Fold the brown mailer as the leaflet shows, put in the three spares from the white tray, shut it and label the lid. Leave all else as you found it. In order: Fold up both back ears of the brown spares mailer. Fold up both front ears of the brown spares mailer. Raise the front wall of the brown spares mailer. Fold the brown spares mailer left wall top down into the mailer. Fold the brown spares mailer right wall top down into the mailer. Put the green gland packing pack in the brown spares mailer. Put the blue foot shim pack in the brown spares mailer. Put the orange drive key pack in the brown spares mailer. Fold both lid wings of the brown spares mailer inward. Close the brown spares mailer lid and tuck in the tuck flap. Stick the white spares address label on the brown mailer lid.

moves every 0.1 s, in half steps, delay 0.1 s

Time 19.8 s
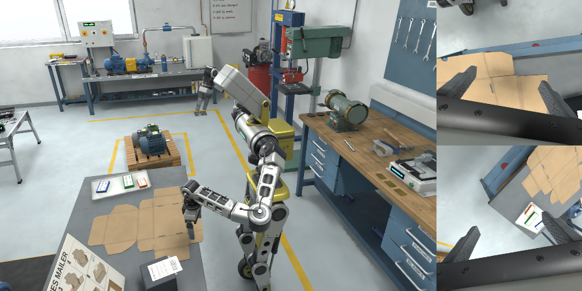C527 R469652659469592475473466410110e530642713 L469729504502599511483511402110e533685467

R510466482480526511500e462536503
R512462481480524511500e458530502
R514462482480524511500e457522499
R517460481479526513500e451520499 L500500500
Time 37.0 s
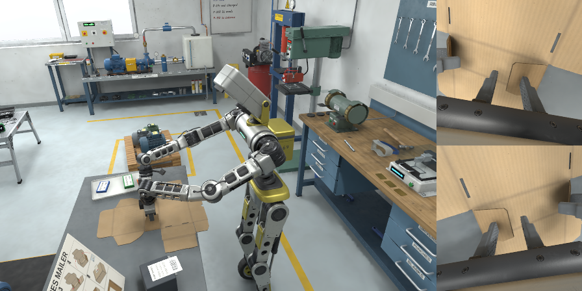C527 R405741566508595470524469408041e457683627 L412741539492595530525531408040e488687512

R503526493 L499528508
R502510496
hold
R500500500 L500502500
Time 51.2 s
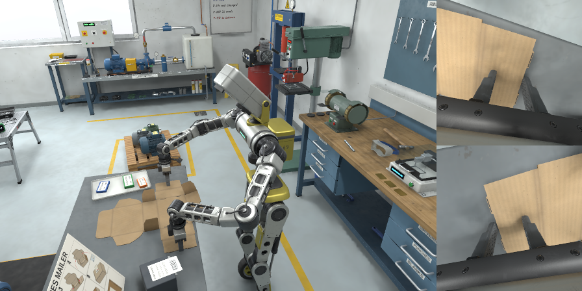C527 R418750620503600491526491404045e468687675 L451750499497600509526510404045e522689473

R501494494 L498494504
R501486494 L498486504
R502480494 L498480506
R503474493 L498474506
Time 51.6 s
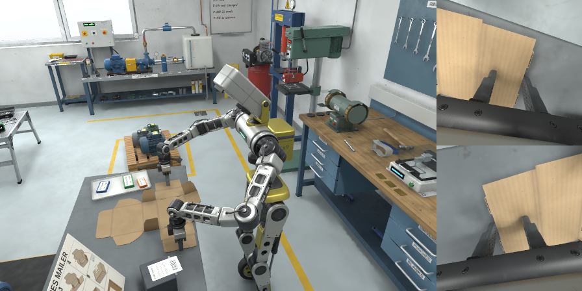C527 R418749620503600491526490404045e467687675 L451749499497600510526510404045e522688473

R502470490 L496470509
R504466486496500498500 L496466514
R504464480494500499500 L496464520506502501500
R506464476494500499500 L494466524
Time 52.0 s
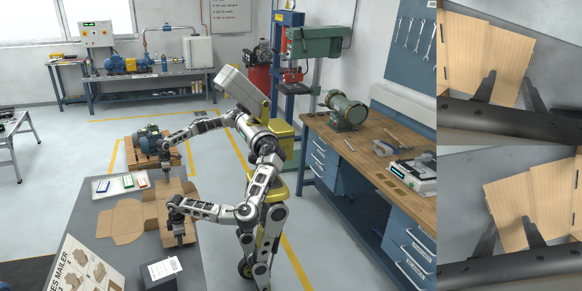C527 R419743619503599490526490404045e467685676 L451743500497600509527510404045e521686472

R507468473494500499500 L493470525506500501500
R508472471493498497500 L493472527507500503500
R507476475494498498500 L492474525506500502500
R506476476494500498500 L492476523506500502500e489488500
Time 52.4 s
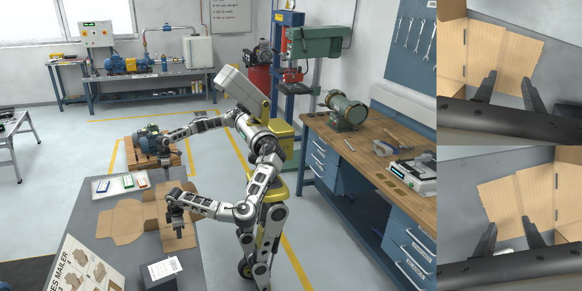C527 R420736614504599486526486405044e466684675 L450736505496599514526514404044e520685473

R508478477 L494480524e488492502
R508482477496500498500e492492494 L495484522503500499500e491496505
R507488479 L493486521
R503494488 L495492513
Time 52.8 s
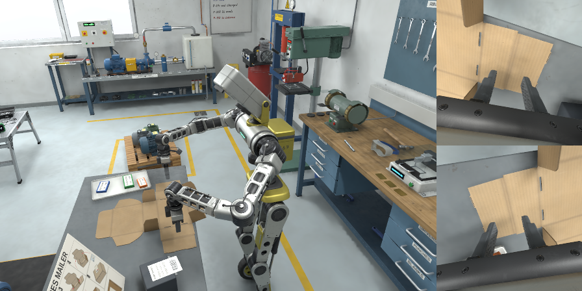C527 R421732609505598483526483405044e464683673 L448732510496599516526517405044e517684473

R502498496
hold
hold
R492532529511500505536 L509530465490500498536
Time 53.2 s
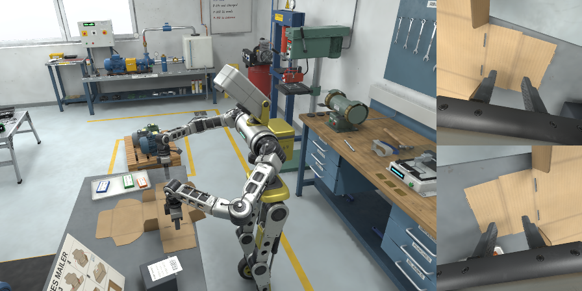C527 R422731607505598483526482405044e464682673 L448731511496599516526517405044e516684474

R485566556521502507500 L517562435480500496500
R487586551516502504500 L515586444484500496500
R492586529507500503500 L510588467
R497560512 L505562489498502499500
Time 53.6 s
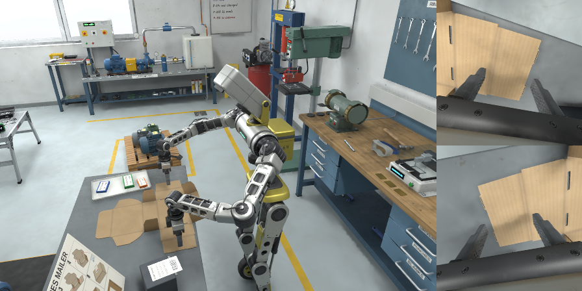C527 R419745616502600493526493404080e465685674 L450744501499600507526507404080e519686473

R501526498 L499528502
R503506493500500500500 L497506507
R505504489 L497502512
R504504486 L496502514500500500500
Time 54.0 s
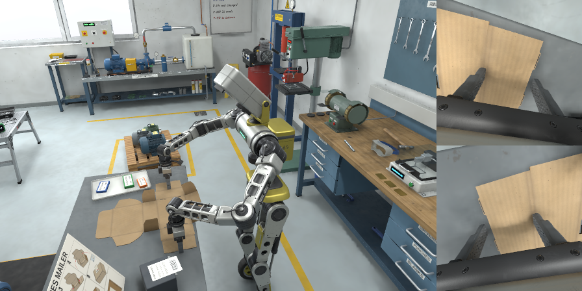C527 R419750616501600495526494404081e466688673 L450750501499600506526506404081e519689474

R504502484 L496502514
hold
hold
R502496494 L498496504
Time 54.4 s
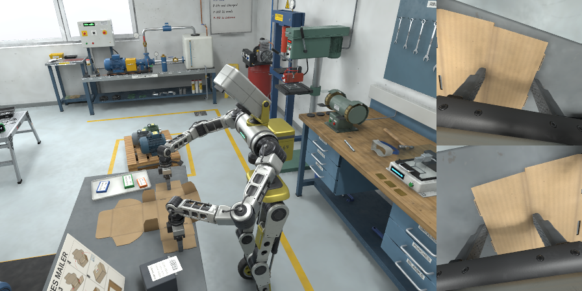C527 R420750615501600495526495404081e466688672 L450750502499600505526505404081e518689475

R502492494 L498490504
R500486496 L498484506
R501480494500500500500 L499482506500500500500
R502478490502500501500 L499478508498500499500
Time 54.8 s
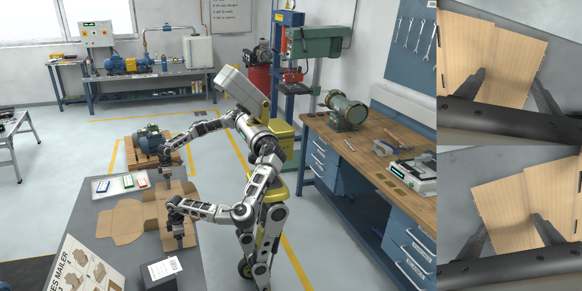C527 R420748615502600495526495404081e466688672 L450748503499600505526505404081e518688475

R503476488506500502500 L496476509494500499500
R504474484507498503500 L496474516492500499500
R506472481508498501500 L494472519492500499500
R507472475508500501500 L494472524493502497500
